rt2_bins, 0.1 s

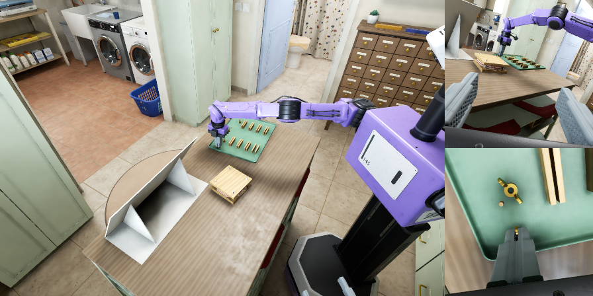R 605 -494 30, 0 1 -100, -75 67 1, 2. L 467 284 162, 8 -100 6, -99 -7 13, 94. Base. Camera 771 449 868, -14 -73 -67, -98 20 -1

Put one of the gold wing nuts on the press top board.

0 126 125 141 127 123 128 255 128 128 128 128 128 128 0 128 128 128
